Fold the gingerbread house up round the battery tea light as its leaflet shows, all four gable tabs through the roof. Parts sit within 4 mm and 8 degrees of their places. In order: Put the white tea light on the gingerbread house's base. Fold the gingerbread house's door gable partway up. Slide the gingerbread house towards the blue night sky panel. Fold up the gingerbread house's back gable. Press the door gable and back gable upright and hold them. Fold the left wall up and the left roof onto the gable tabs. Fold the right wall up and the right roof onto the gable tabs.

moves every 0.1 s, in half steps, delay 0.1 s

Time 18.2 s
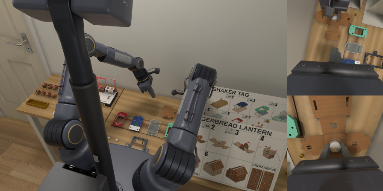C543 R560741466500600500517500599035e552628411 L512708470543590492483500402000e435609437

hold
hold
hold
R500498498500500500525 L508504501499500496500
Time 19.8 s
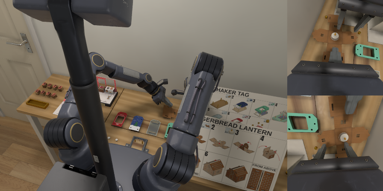C543 R559727450508599512518487598060e548605398 L542729469571569487482500402000e441644450

R486528450509504470500 L545536493499498492500
R489542467506504473500 L541532492
R493546479505504479500 L535532492502500498500
R498540488502502488500 L527524494
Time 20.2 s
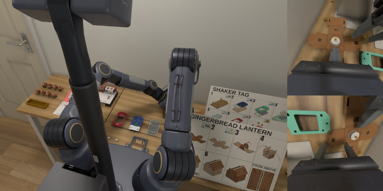C543 R557734443525595517518478596060e526606405 L551737468573567486482500402000e448654450

R499524496 L514516496
R500510498 L506506497
hold
hold
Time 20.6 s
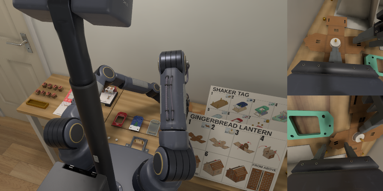C543 R557738442527595517517478596060e522610408 L553739468573567487482500402000e450657449

hold
R500506500 L499506496
R500514500 L501514496500498502500
R498516502 L505512495
R499510504 L508506497
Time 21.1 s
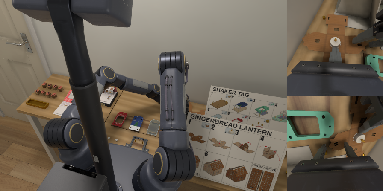C543 R557740443527595517517478596060e522612409 L554741467573567487483500401000e451658449

R501502508 L504506497
R502498512 L498508498
R504484512 L496510499
R506470511
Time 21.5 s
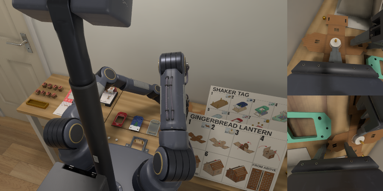C543 R557740445527595517517478596061e523612409 L554741468574567488483500401000e451659449

R507458517500500502500
R508458525501498506500
R510460535502496512500
R510464541499496516500e595488471
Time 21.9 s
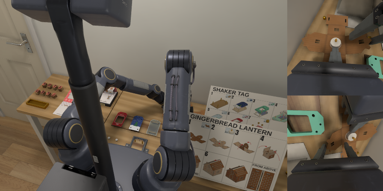C543 R558731450523596517517479596061e532606404 L554741468574566488483500401000e451659449

R511472547495496519500
R514478550493496521500
R514486550493498521500
R514494548493498517500
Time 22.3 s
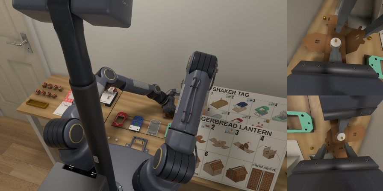C543 R561727460509599513517485597061e550610401 L554741468574566488483500401000e451659449

R512498549494498513500
R510498551497498509500
R509486547499500508500
R506470538501500508500
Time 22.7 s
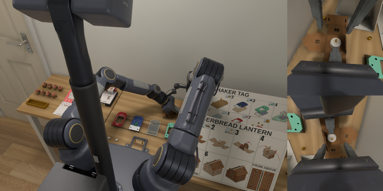C543 R564726470501600510517490598061e555618404 L554741468574566488483500401000e451659449

R497456519498498512500 L495510495
R490454502494498513500 L491510495498502502500
R491470495494500511500 L485510496
R495488497 L479510497500502502500
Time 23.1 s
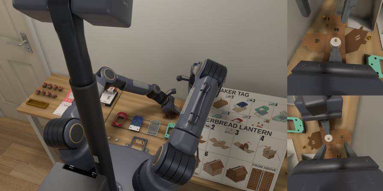C543 R563718473493599507517495598060e557618403 L553741468574566487483500402000e450659449

L475510498500504502500
L474510500
L480510499
hold
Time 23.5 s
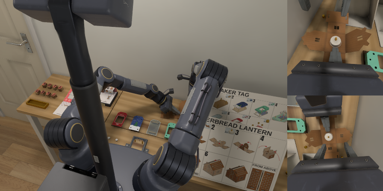C543 R563718472492599507518495598060e558618403 L550741468574566486481500402000e447659450

hold
hold
hold
R507504493496500490534 L495506497
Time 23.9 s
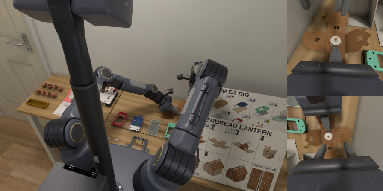C543 R563718472492599507518495598060e557618403 L550741468574566486481500402000e447659450

R516510483495500483500 L499504496
R521512478493502479500
R523512478493502481500 L499502496
R521512479493502481500
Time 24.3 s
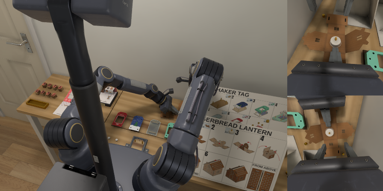C543 R567721469505600502518497598070e553617404 L550741468573567486481500402000e448658450

R523512478493502479500
R521510479493502479500 L497500496
R521514480493500481500
R516522485496500488500 L500498498
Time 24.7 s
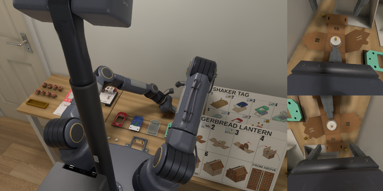C543 R572723465519598497519500598094e548617406 L550741467573567486481500402000e448658450

R510536488 L498494498
R509542491 L488480500500500502500
R507544493 L472466504501500504500
R505542495 L455458509503500508500
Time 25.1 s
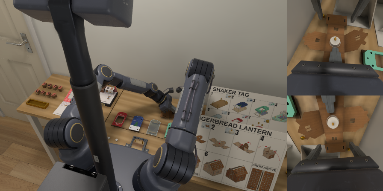C543 R574732464521598496519500598094e548621409 L548738468572568486481499402000e446654450

R505544495 L441460509504500512500
R504538497 L443464509502500512500e483434495
R504534497 L451470508502500512500e485448494
R502526498 L472480502e491474497
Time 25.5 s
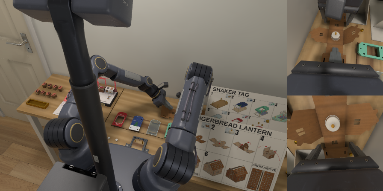C543 R575740463521598496519500598094e549627411 L537731470566574488481500402000e441640450

R500518498 L488494500e498492498
R498508498 Le504502499
L500498498
hold
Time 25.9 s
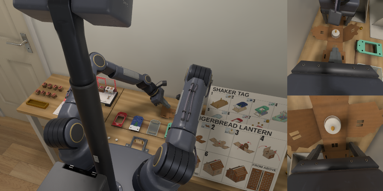C543 R575743463521598496519500598094e549629412 L535730470565575487481500402000e440639449

hold
R500498498500500500477
hold
hold
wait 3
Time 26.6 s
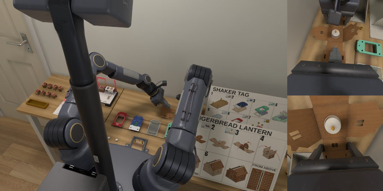C543 R575743463520598496519500598073e549629412 L535730470566574487481500402000e440639449

R500498498500500500497
hold
R498498498 L498498498
R490498500 L492498501
R480498501500502500500 L483498505
R460498504e483500507 L463498508500502498500
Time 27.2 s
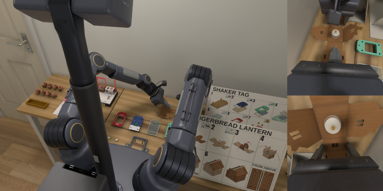C543 R574743463520598496519500598073e548629412 L535730471566575487481500402000e439639450

R444498507500502500500e473500510 L445498511
R433498511502502500500e465500512 L435500512500502500500
R431500509 L433500513500504500500
R433500509500502500500 L433498513
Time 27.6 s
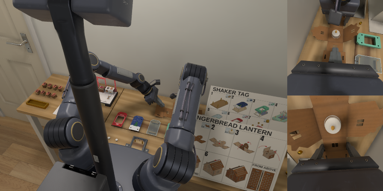C543 R563743465520598496521500598073e542628414 L524730473566574486480500402000e429639451

R435500510 L435498512500502500500
R433498511500504500500 L433498513
R433498511 L433500513500502500500
R433500511 L433500513500504500500
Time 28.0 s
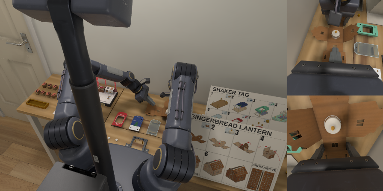C543 R549743467521598495523500597073e533628416 L510730476566574486478500402000e418638450

R433500511500502500500 L433500515
R434500508 L435498512500502500500
R434500508500504500500 L435498512500502500500
R436500508 L437498512
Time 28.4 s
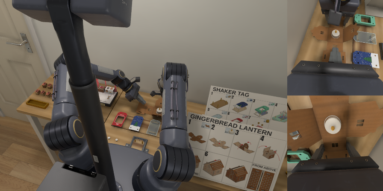C543 R535743470521598495524500597073e524630418 L496730479565574484476500403000e408638449

R445500509 L445500511500502502500
R460500506 L461498508
R476500502 L476498504500502500500
R484500501 L484498502
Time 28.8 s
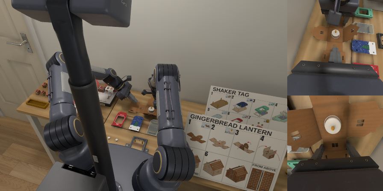C543 R525743472521598495525500597073e518631418 L486730482565574483475500403000e403638448

R488500500500502500500 L486500500
R492500499
hold
L502498498
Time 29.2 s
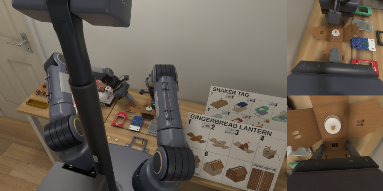C543 R522743472521598494526500597073e517632418 L483730482565574483475500403000e401638447

hold
hold
hold
L502498498
L504498497
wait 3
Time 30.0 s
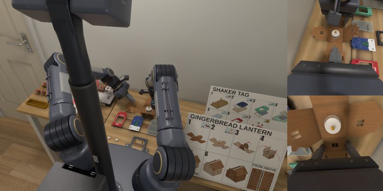C543 R522743472521598494526500597073e517632418 L483730482565574483475500403000e402638448

R502500498502500502510
hold
R502500498500500500500
hold
hold
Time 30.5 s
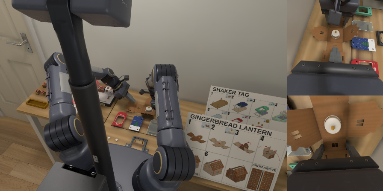C543 R522743472520598495526500597082e517632418 L483730482565574483475500403000e402638448

hold
R501494496
R500484498500500502500e514492498
R501466506504502510500
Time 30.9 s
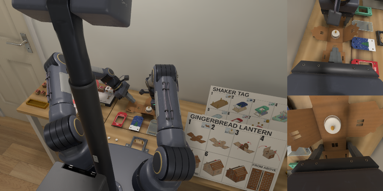C543 R522743472520598494526500597083e517631418 L483730482565574483475500403000e402638448

R504448512508506523500
R501444518511512533500
R496454523512520539500
R488472526512524541500
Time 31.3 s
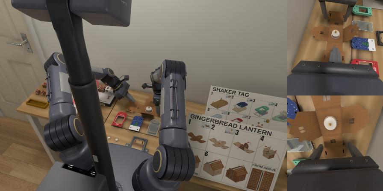C543 R522733475503600499532500595083e530624415 L483730482565574483475500403000e402638448

R486480528512528541500
R484484529510528541500 L506500497500500498500
R485486531510530541500 L517506493499500496500
R485492533510530541500 L525510492497500492500
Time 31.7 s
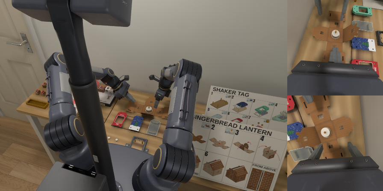C543 R519729481475596509549504587083e543626413 L484730482566573483475500403000e402639448

R483496535510530541500 L529512491497502492500
R481500535508530539500 L527512492499500492500
R480500538508532539500 L529512489499500492500
R480502538508532539500 L527512490499500492500
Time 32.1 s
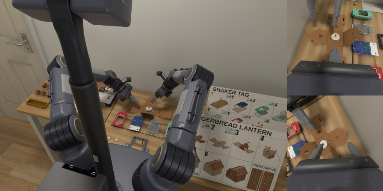C543 R516728488455587521563514577083e551631412 L489733481569570481474500403000e403644449

R482502539510532539500 L525512492
R483502535508528535500 L523512492500500498500
R486502527507522529500 L521512493
R487504518505516521500 L519512493
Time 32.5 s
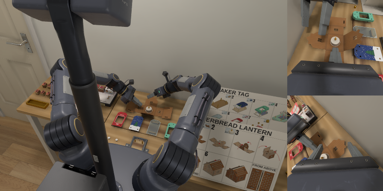C543 R511729497439569539573530561083e561644411 L495736479571567481474500403000e406649450

R489508510 L515510494
R488510504 L511508494
R486510502 L506508497
R488510500
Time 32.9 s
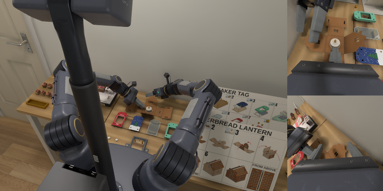C543 R509731500437564543574534558083e562648411 L498738478571567481474500403000e407650451

L502502498
hold
hold
hold
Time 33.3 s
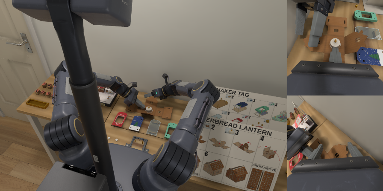C543 R508732500437564543574534558083e561649412 L498739478571567481474500403000e408651451

hold
hold
L498498498
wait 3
R497508496 L504504497
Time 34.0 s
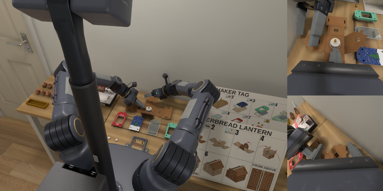C543 R508732500437564543574534558083e561649412 L498739478571567481474500403000e407651451

R493518497 L506510497502500498500
R492522499 L504514497
R490518500 L500512498
R486508500
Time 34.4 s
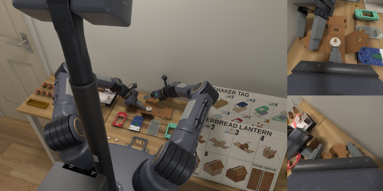C543 R507736500437564543574534558083e560652412 L499741478572567481474501403000e408653451

R484500501
R487486494505494495500
R493474483511484490500
R496468472510474484500
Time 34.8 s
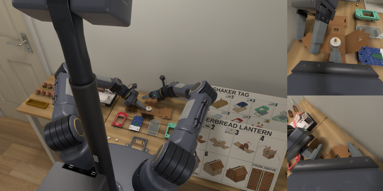C543 R504734499437565543572529563083e559650413 L499741478572566481474501403000e407654451

R497468466505470479500e492458499
R496472464498468476500
R498478464494468475500 L500504498
R499482466490468475500
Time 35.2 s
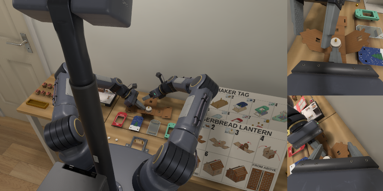C543 R504729493439573531562519576083e558643412 L499741478572566481474501403000e407654451

R501484467490468473500
R501488467489470471500
R501490467487472472500
R501490467487474472500
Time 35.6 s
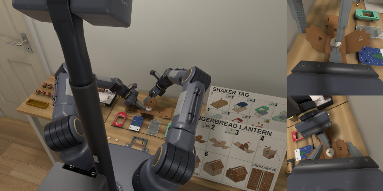C543 R504726486452587511545514588083e546633415 L499741479573566481474501403000e408654451

R504490471490478475500
R503494481494486485500
hold
hold
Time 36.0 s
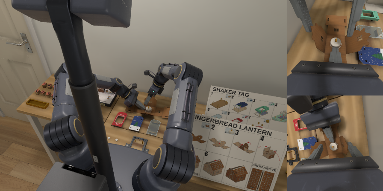C543 R504725482462593501537514592083e540630415 L499741479573566481474501403000e408654451

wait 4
R499500496
hold
hold
hold
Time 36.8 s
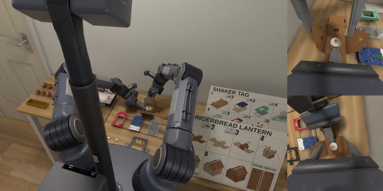C543 R504726482462592501537514592083e540630415 L499741479573566481474501403000e408654451

R503498481499492492527
R507498465496486486500
R507496456495482483500
R510498458495482483500
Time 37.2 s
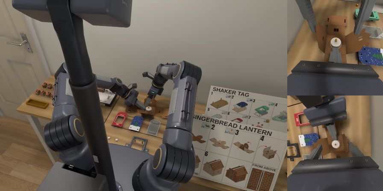C543 R505726476469595496531513594102e538626414 L499741479573566481474501403000e408654451

R505500457498484484500
R503506455502488488500
R502514459511494492500
R501522465520498499500
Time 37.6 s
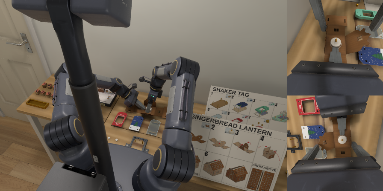C543 R506727468479598497523509597110e536620412 L499741479573566481474501403000e408654451

R501530482526500508500
R503534504525500518500
R504528526518500527500
R504520538511500533500
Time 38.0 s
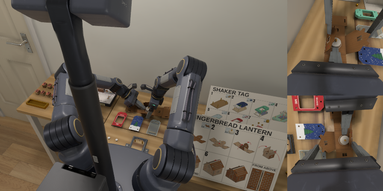C543 R506734468468594512523495597110e545622410 L499741478573566481474501403000e408654451

R498518539505498534500e578584504
R489522532501498534500
R483526523501500534500
R480526515503500532500
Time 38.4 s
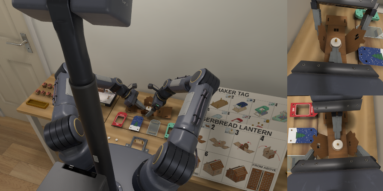C543 R504738475446583514523499597110e559639411 L499741479573566481474501403000e408654451

R483520509503500522500
R486514504502500512500
hold
hold
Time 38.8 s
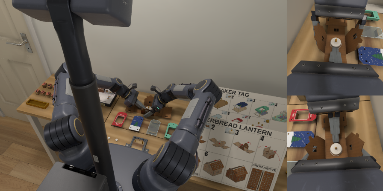C543 R502742477437577515523500597110e562648411 L499741479573566481474501403000e408654451

hold
R500500498
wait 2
R500500500500500500490 L497496496500498502500
R502500500500500500490 L493488495500494502500
R502500498500500500490 L486472498
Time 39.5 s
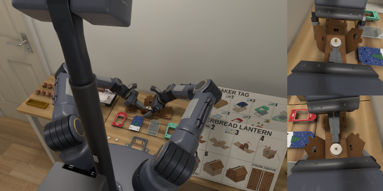C543 R502742477437577515523500597109e562648411 L498741478572567482475501403000e407652451

R502500498500500500490 L474462502501498504500
R500500498500500500490 L451464510502500516500
R500500498500500500490 L431476515506500527500
R499500496500500500490 L420484519507500533500
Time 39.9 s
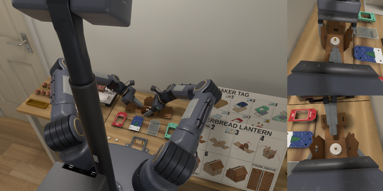C543 R502742477437577515523500597084e562648411 L491735480568572484477500403000e405641449

R499500496500500500493 L416488517508500535500
L416490517508500535500
R500500498500500500490 L418494517509500533500
R500500498500500500490 L439514514506500525500
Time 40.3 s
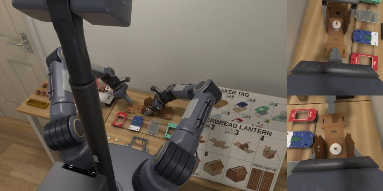C543 R502742477437576515523500597077e562648411 L474732484548587489477500403000e407628446

L464534506502500514500
L486536500501500506500
L496522499
hold
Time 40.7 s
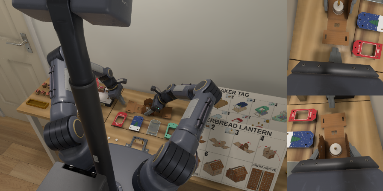C543 R502742477437576515523500597076e562648411 L467738485540591491477500403000e409630447

hold
hold
R500498498
hold
